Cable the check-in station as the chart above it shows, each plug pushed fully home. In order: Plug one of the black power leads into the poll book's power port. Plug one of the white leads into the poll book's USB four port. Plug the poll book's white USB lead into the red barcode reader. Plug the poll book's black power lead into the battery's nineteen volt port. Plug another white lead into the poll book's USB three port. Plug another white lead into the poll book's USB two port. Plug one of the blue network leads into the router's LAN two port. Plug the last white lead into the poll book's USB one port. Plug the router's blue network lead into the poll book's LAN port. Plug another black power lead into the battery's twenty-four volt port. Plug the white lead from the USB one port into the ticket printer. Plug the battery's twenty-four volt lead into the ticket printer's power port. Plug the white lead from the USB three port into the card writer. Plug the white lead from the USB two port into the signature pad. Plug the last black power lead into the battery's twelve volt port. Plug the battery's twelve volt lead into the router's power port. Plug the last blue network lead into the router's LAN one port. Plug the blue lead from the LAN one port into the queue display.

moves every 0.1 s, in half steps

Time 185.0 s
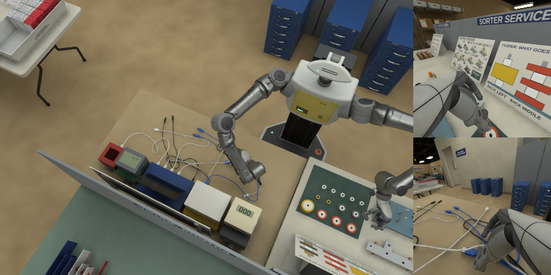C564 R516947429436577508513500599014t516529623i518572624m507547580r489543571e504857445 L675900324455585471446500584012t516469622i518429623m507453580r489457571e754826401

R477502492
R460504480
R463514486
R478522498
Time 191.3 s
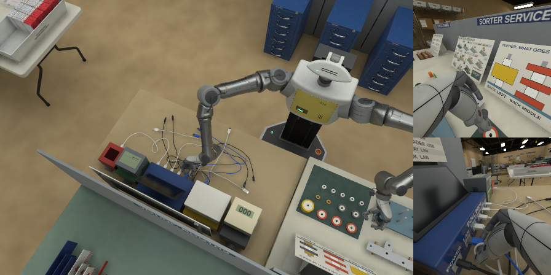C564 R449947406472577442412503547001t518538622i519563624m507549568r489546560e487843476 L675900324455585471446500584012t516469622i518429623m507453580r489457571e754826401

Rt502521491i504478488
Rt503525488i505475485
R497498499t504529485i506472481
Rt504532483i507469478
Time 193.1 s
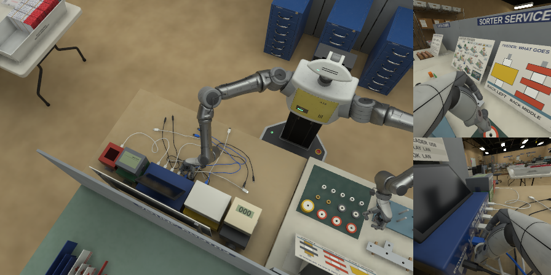C564 R448947403472577443412503547001t518540622i519565623m507549568r489546560e487844474 L675900324455585471447500584012t516469622i518429623m507453580r489457571e753826401

R498498501t502521490i505476487m500499505r500499504
R501500506t500502498i501495498m500498509r500499506
R499500507t499494500i500504500m500499511r501497508
Rt499493501i499505501m500500504r500498507
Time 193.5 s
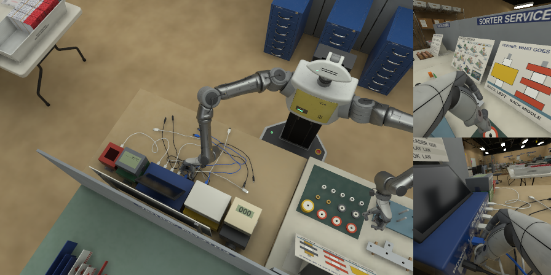C564 R448947404472576442412503547003t517537622i519565623m507547577r489544566e487844475 L675900323455585471446500584012t516469622i518429623m507453580r489457571e754826401

R498498505t499494501i499505501m500500502r500499505
R502492512t499495500i499505501m500500502
R509478527t499496500e498480514
R519470540t500499500
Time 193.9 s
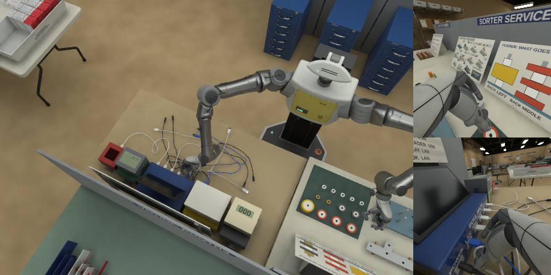C564 R449945406472577442412503547012t516531622i518570624m507547580r489543571e487841477 L675900324455585471446500584012t516469622i518429623m507453580r489457571e754826401

R524470546t500502500i500499500
R525474548i500498500
R525480548
R520488537
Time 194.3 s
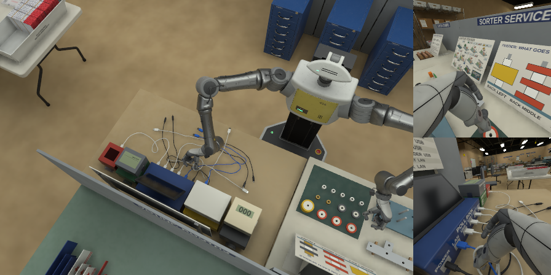C564 R454940416472576442412503547010t517532622i518569624m507547580r489543571e485836486 L675900324455585471446500584012t516469622i518429623m507453580r489457571e754826401

R510496519
R503498505
hold
hold
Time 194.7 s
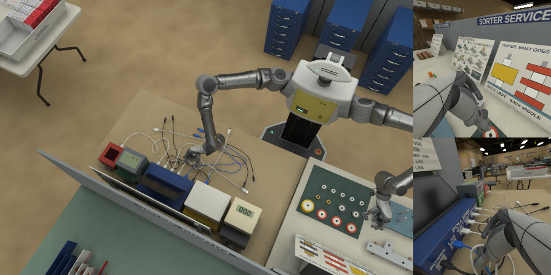C564 R455939419472577442412503547009t517532622i518569624m507547580r489543571e485835488 L675900324455585471446500584012t516469622i518429623m507453580r489457571e754826401

R501496506t500497500i500503500
R503494510t499493500i499506500
R506494511t499491500i499509500
R505496509t498489500i498510500
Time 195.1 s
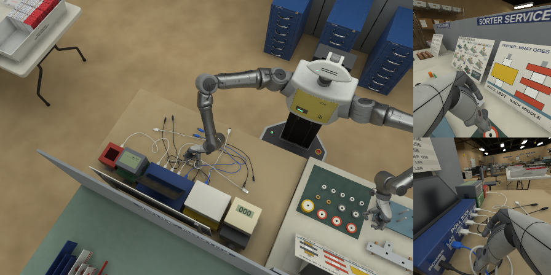C564 R456939420472577442412503547018t516526622i517575624m507547580r489543571e485835490 L675900324455585471446500584012t516469622i518429623m507453580r489457571e754826401

R505496509t498489503i499511503
R505494509t498490506i500511506
R505494509t498492507i500509508
R505494509i500505505
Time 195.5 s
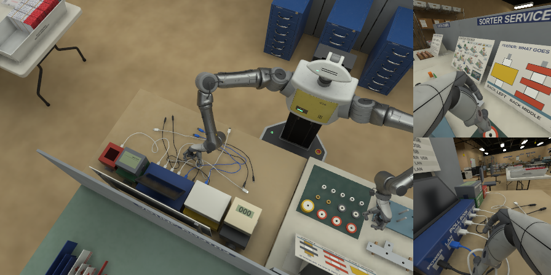C564 R457938421472577442412503547039t513513628i516590630m507547580r489543571e485834491 L675900324455585471446500584012t516469622i518429623m507453580r489457571e754826401

R505494509
R505494509
R503494510t500498501
R503496510
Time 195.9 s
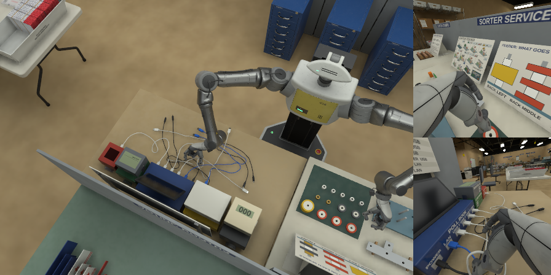C564 R457937423472576442412503547042t512511631i516591632m507547580r489543571e485833493 L675900324455585471446500584012t516469622i518429623m507453580r489457571e754826401

R505496509e497506511
R505496509e495508516
Re497506511
hold
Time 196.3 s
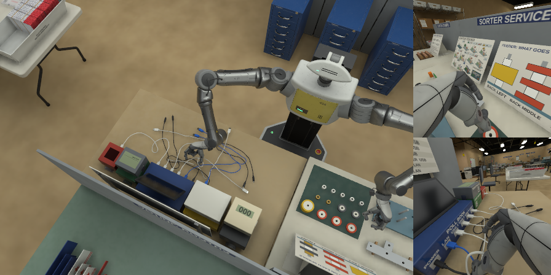C564 R458936424472577442412503547043t512510631i516591632m507547580r489543571e484834496 L675900324455585471446500584012t516469622i518429623m507453580r489457571e754826401

R501498502
hold
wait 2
R501496502t499497503i500504503
R502496504t499493503i500507503
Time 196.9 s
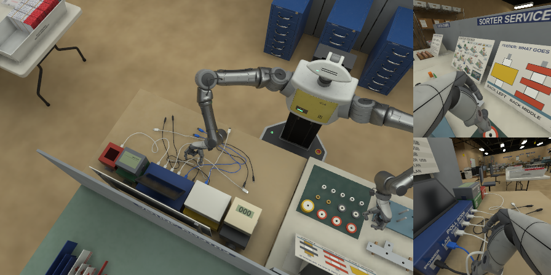C564 R458936424472577442412503547047t512508633i516595634m507547580r489543571e484834496 L675900324455585471446500584012t516469622i518429623m507453580r489457571e754826401

R502494504t498491502i500509502
R503494505t498490500i500509500
R503492505t498491500i500509500
R504492507
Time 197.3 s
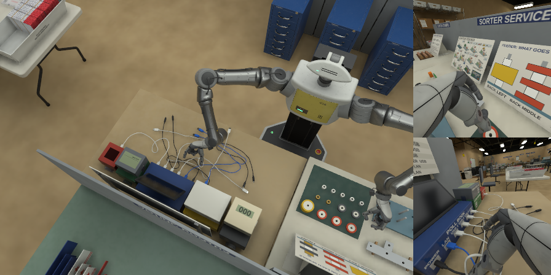C564 R458935425472577442412503547066t509495634i516607635m507547580r489543571e484834497 L675900324455585471446500584012t516469622i518429623m507453580r489457571e754826401

R505488509
R504484512
R504480512
R507478512
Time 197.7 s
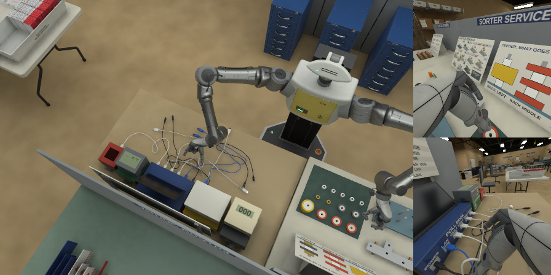C564 R459932427472577442412503547068t509494634i516608635m507547580r489543571e484832500 L675900324455585471446500584012t516469622i518429623m507453580r489457571e754826401

R508476516
R508474516
R508472516
R508474516
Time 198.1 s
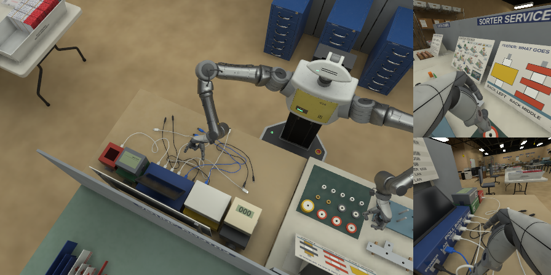C564 R461926430472577442412503547068t509494634i516608635m507547580r489543571e484830506 L675900324455585471446500584012t516469622i518429623m507453580r489457571e754826401

R506484511
hold
hold
hold
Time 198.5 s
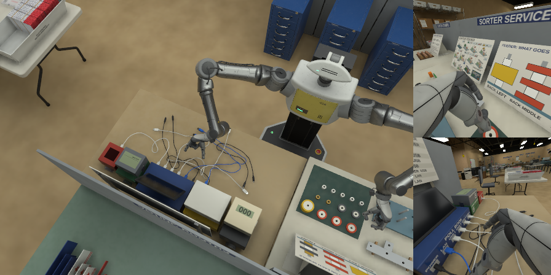C564 R462925431472577442412503547068t509494634i516608635m507547580r489543571e485829508 L675900324455585471446500584012t516469622i518429623m507453580r489457571e754826401

hold
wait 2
R527500490i500498500
R554504478t500504500i500495500e502500444
R579508465t501507500i500492500e505502418
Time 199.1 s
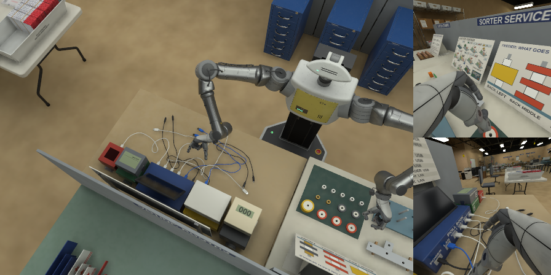C564 R467926429472576442412503547065t509495634i516605636m507547580r489543571e485829503 L675900324455585471446500584012t516469622i518429623m507453580r489457571e754826401

R592510456500498500500t501509500i500491500e509508405
R602512453t501509500i500490498e514514393
R605512451501496502500t502509496i500490494
R607510450t502509493i500490491
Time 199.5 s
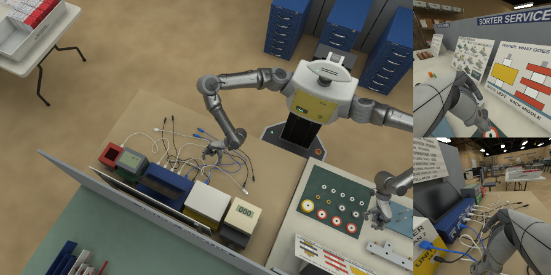C564 R488928418472576442411502546046t512507634i516591633m507547580r489543571e488831481 L675900324455585471446500584012t516469622i518429623m507453580r489457571e754826401

R610514451t502509491i500491490
R610518451500498500500t502509491i500491494e545532384
R605524451500496500500t502509495i501491498e557534384
R600532454501496502500t502509498i501490500e556546396
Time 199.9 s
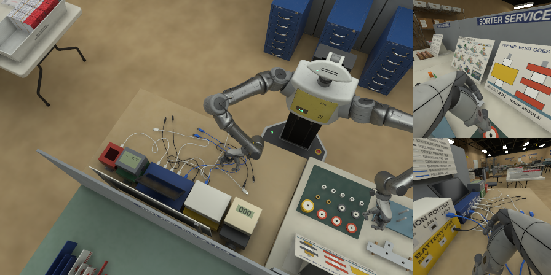C564 R511932408472577442410501544027t515519623i517579624m507547580r489543571e497838457 L675900324455585471446500584012t516469622i518429623m507453580r489457571e754826401

R596542459t501507499e557560407
R582546463500496500500t501505500i501495500e557556420
R568546471t501504500i501496500e552550436
R554542478e543548453
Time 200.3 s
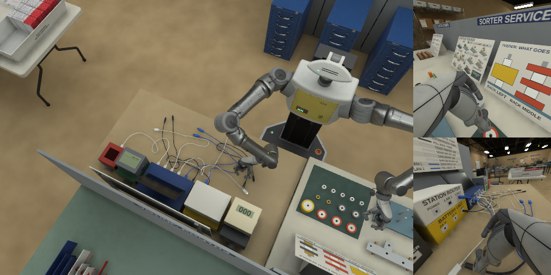C564 R529942399473577442409500543016t516527622i518571624m507547580r489543571e510850439 L675900323455585471446500584012t516469622i518429623m507453580r489457571e753825401

R541536483t501505500i500498500e531544468 Le495502496
R522520491t500501500
Rt501507498i501492497m500500499r500500499
Rt500502500i500500499m499500500r501500500
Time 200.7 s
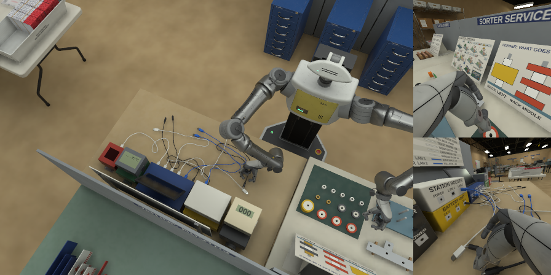C564 R535947396473577442409500542010t516531622i518567623m507547580r489543571e514856435 L675900324455585471446500584012t516469622i518429623m507453580r489457571e754826401

Rt500502500i499502500r501500500
R498502501m500500501r500500501
R491516487i500501501
R482532474
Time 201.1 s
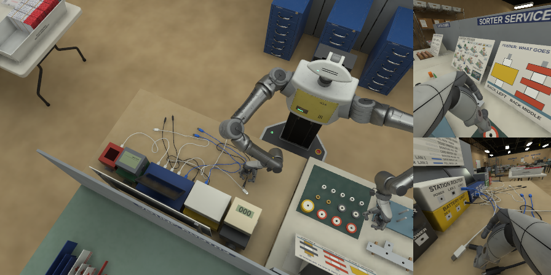C564 R535948395473577442409500542009t517533622i518569623m507547580r489543572e514856435 L675900324455585471446500584012t516469622i518429623m507453580r489457571e754826401

R484536479
R493526490
R497514499
hold
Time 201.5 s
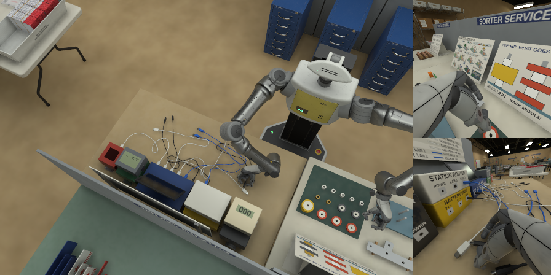C564 R532954392473577442409500542009t517533622i518569624m507547580r489543572e515861434 L675900324455585471446500584012t516469622i518429623m507453580r489457571e754826401

hold
hold
R499500503t500501500i500498500
R499502503t501504500i500495500
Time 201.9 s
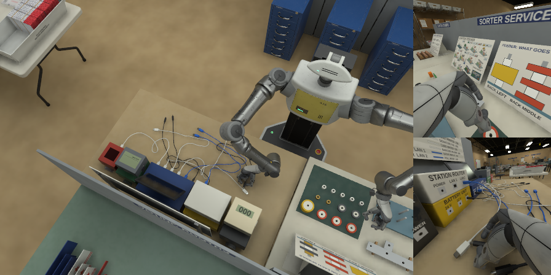C564 R532954392473577442409500542008t517533622i518568624m507547580r489543572e515861434 L675900324455585471446500584012t516469622i518429623m507453580r489457571e754826401

R499504503i500495500
Rt500504500i500495500
Rt501504500i501495500
Ri501495500
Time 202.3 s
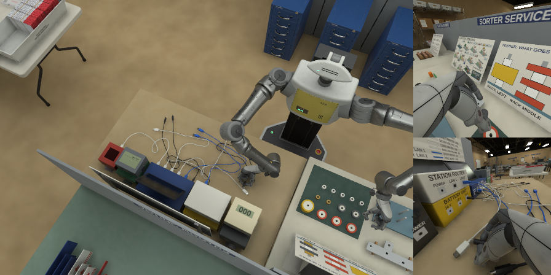C564 R533955392473577441409500542002t517537622i519562624m507547580r489543572e515861434 L675900324455585471446500584012t516469622i518429623m507453580r489457571e754826401

R498502501t500501500i500498499r500500499
Rt501507498i501493496m500500497r500500497
R499500503t501514495i502487493
R501482506t503526489i505476485m500500496r500500497
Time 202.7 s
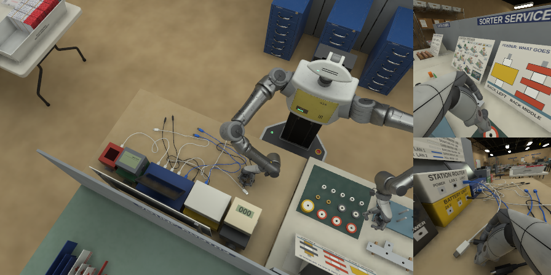C564 R533955392473577442409501542000t518538622i519560623m507547578r489544569e515861434 L675900324455585471446500584012t516469622i518429623m507453580r489457571e754826401

R498462510t505537480i508468474m500500497r500500497
R482442509500502500500t504533483i507471478m500500497r500500497
R462434504500504500500t503528486i506475482m500500497r500500497
R430452487500506500500t502522489i504479486m500500497r500501497
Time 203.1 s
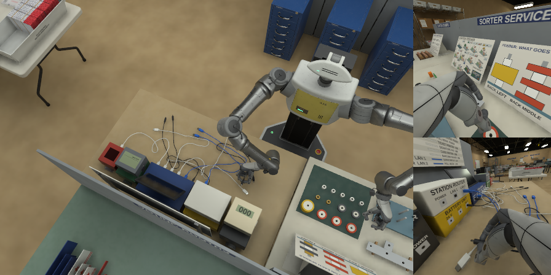C564 R529944393473577442410500543000t518539622i519560623m507547574r489544566e511852438 L675900324455585471446500584012t516469622i518429623m507453580r489457571e754826401

R406480468500508500500t501517492i503483490m500500497r500501497
R410504450500508500500t501517493m500500497r500501497
R428516441500506500500t502521490i503480487m500500497r500501497
R448520444498504501500t503525487i503477484m500500497
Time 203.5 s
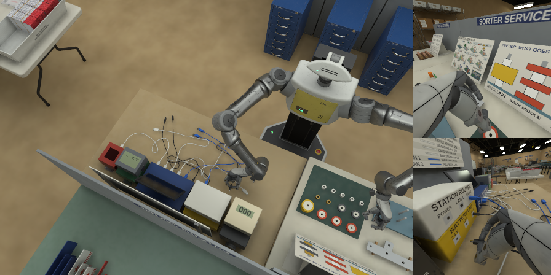C564 R511944383470577444412500548000t518539622i521560623m507547570r489545562e506850443 L675900324455585471446500584012t516469622i518429623m507453580r489457571e754826401

R465518455t503529485i504474481m500501498r500501499
R482510475t504532482i506471478m500501498r500501499
Rt505535479i508468474
Rt505535479
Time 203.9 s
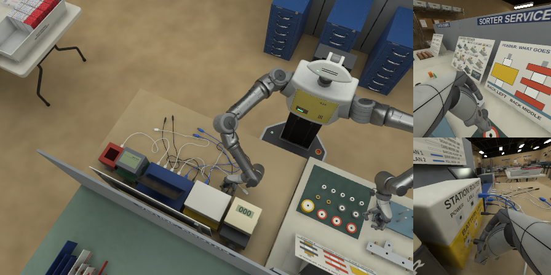C564 R506946376469577444413500549000t518540622i519560623m507548568r489546560e507853442 L675900324455585471446500584012t516469622i518429623m507453580r489457571e754826401

Rt504530483i507472479m500501499r500501499
Rt503525487i505476484m500501498r500501498
R498500501502500499500t502520490i504480488m500501498
R500498500505502497500t502517493i503484491m500500499
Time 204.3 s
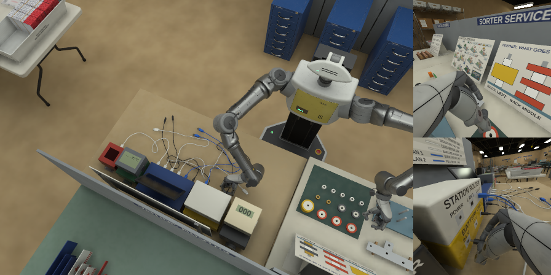C564 R506946376469577444413500549000t518539622i520560623m507549566r489547558e507853442 L675900324455585471446500584012t516469622i518429623m507453580r489457571e754826401

R500498500505502497500t502517492m500500501r500500501
R499498498t502517492
R497498499t502517492i502483490
Rt502518492m500499501
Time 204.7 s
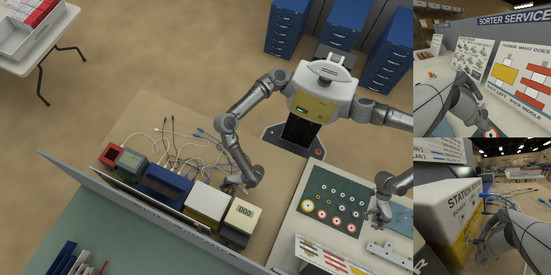C564 R506946376469579446413500549000t518539622i520560623m507549566r489547559e507853441 L675900324455585471446500584012t516469622i518429623m507453580r489457571e754826401

R499498503t502518492
Rt502518493
Rt502518493
Rt502518492r500499501
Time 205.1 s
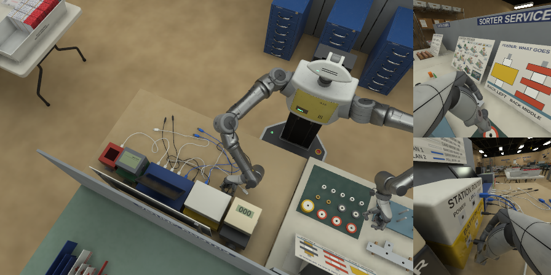C564 R506946376469579446413500549000t518539622i519560623m507548567r489547559e507853441 L675900324455585471446500584012t516469622i518429623m507453580r489457571e754826401

hold
hold
R500500500502498499500t502518492i503484491
Rt502518492
R499498498t502518492
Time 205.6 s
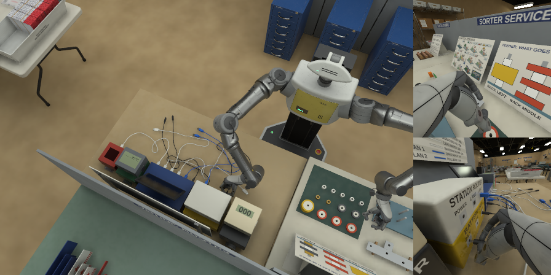C564 R506946375470579447413500549000t518539622i521560623m507548567r489546560e507853441 L675900324455585471446500584012t516469622i518429623m507453580r489457571e754826401

R497498499
R496498497
R496498497
Rt503518492i502482489
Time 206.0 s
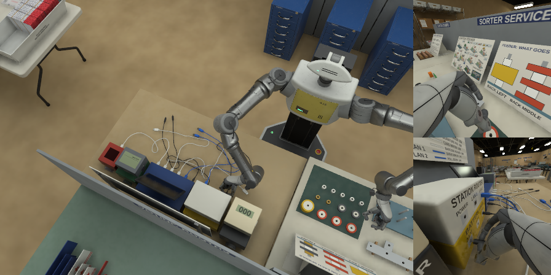C564 R505946375470579447413500549000t518539622i521560623m507548567r489546560e507853441 L675900324455585471446500584012t516469622i518429623m507453580r489457571e754826401

Rt503522489i502479486
R499500498t504526487i504476484
Rt505530484i507473481
Rt505533481i507470477
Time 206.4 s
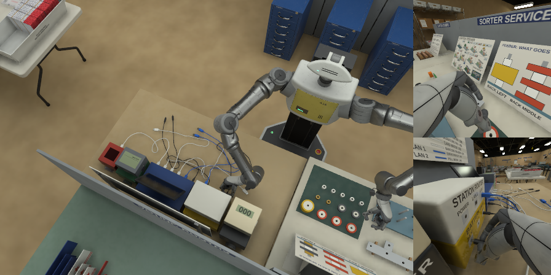C564 R506946374470579447413500549000t518539622i519560623m507548567r489546560e507853441 L675900324455585471446500584012t516469622i518429623m507453580r489457571e754826401

Rt506537477i508467473
Rt506537477
R496498502t506537477
Rt506536477i508467472
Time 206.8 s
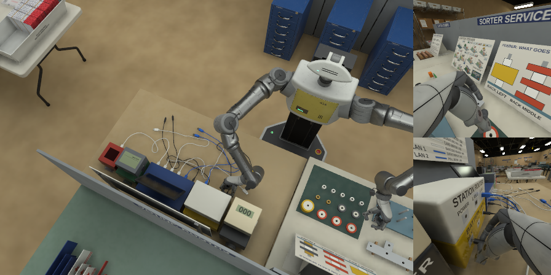C564 R506946374470579447413500549000t518540622i519560623m507548567r489546560e507853441 L675900324455585471446500584012t516469622i518429623m507453580r489457571e754826401

R495498498t506536477
R493498495t506536477
R491498491t506536477
R488498486t506536478
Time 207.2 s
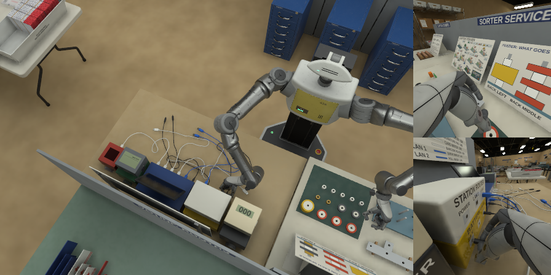C564 R505946374470579447412500548000t518540622i519561623m507548567r489546560e507853441 L675900324455585471446500584012t516469622i518429623m507453580r489457571e754826401

R486498482t506536478
R485498481t505536478
Rt505536478
Rt505536478i508466473
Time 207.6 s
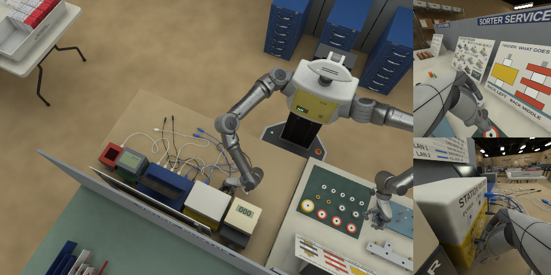C564 R505946372471580447413500548000t518541622i519561622m507548567r489546560e508853440 L675900324455584471447500584012t516469622i518429623m507453580r489457571e753826401

Rt505536478
Rt505536478
Rt503528485i506473482
R494498497t501510496i502489495
R500498504t500499500i500500501
R501500506i500501500
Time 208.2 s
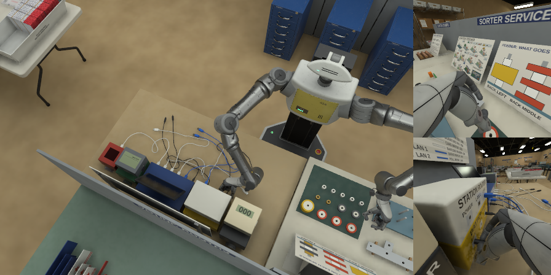C564 R505946373470579447413500549000t518539622i519562623m507548567r489546560e508853441 L675900323455585472446500584012t516469622i518429623m507453580r489457571e753826401

Ri500501500
Rt500499500i500501500
R503494505t500498500i500503500
R508474516t499493500i499508500m500499504r500499503
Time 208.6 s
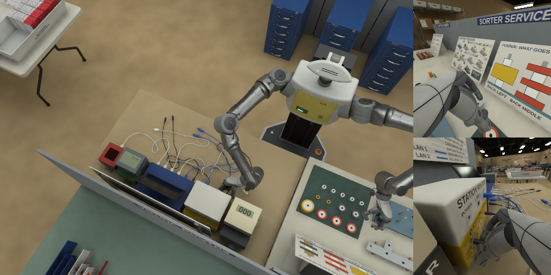C564 R505946373470579447413500549003t517537622i519565623m507548567r489546560e507853441 L675900324455585471446500584012t516469622i518429623m507453580r489457571e754826401

R513454529t499493500i499509500m500499506r500498506
R516448539498494501500i499505500m500500506r500497507
R517456541498484501500m500500507r500499506
R515466537500470500500i500500501m499500506r500500505
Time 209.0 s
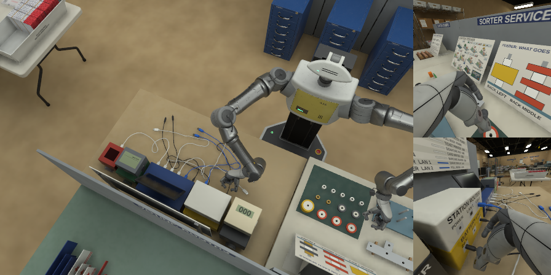C564 R509936381474579444409500541012t516531622i518571623m507547576r489544569e504844446 L675900324455585471446500584012t516469622i518429623m507453580r489457571e754826401

R513476534500458500500m499500505r500500503e475458543
R519480528498450501500e476458544
R527482522497446499500r500500501
R532490510499444498500
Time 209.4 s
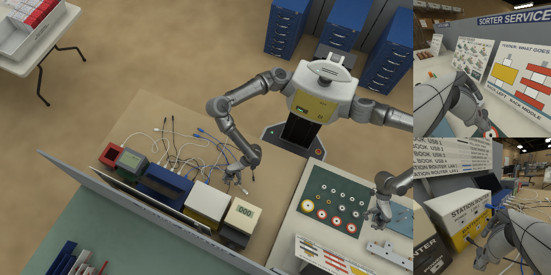C564 R515932385497578437400500504013t516530622i518572624m506547580r489544571e498836456 L675900324455585471446500584012t516469622i518429623m507453580r489457571e754826401

R535498497500444500500
R533510494498444501500
R529520494497444499500
R524530499498442496500
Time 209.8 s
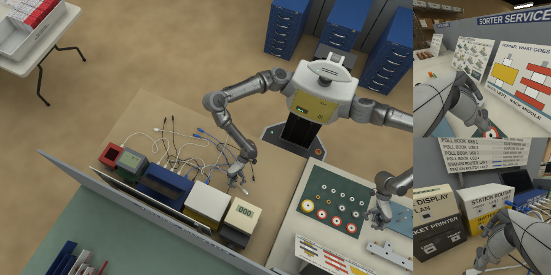C564 R523935383523578441407500464013t516530622i518572624m506547580r489544571e494835463 L675900324455585471446500584012t516469622i518429623m507453580r489457571e754826401

R520536503498444496500e461544559
R514534506497450499500e447578584
R506530508497458499500e453586586
R506532508496474497500e468582564
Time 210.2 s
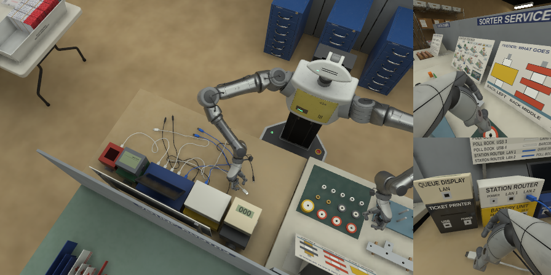C564 R527942385541577452424500435013t516530622i518572624m506547580r489544571e486847477 L675900324455585471447500584012t516469622i518429623m507453580r489457571e754826401

R510538511496488497500e483578536
R508526507e491556521
hold
hold
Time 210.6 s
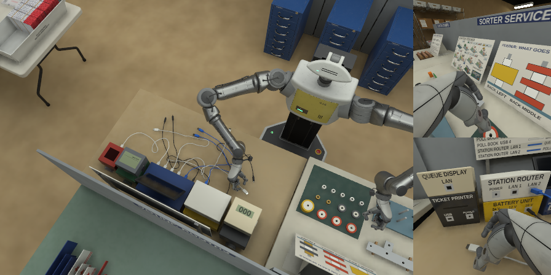C564 R529947386543577453426500432013t516530622i518572624m506547580r489544571e483858483 L675900324455585471446500584012t516469622i518429623m507453580r489457571e754826401

R499500503500500500500
hold
hold
R511518487e504530486
R523536474e508560477
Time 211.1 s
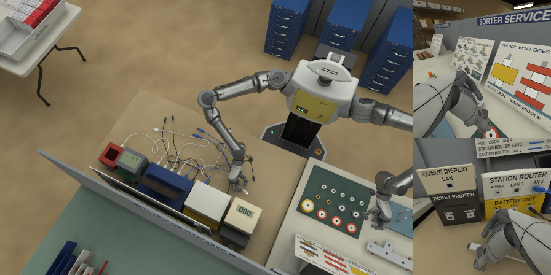C564 R531949384544577453427500432013t516530622i518572624m506547580r489544571e484860482 L675900324455585471447500584012t516469622i518429623m507453580r489457571e753825401

R520538478e506560486
R511528490e504554500
R504512498
hold
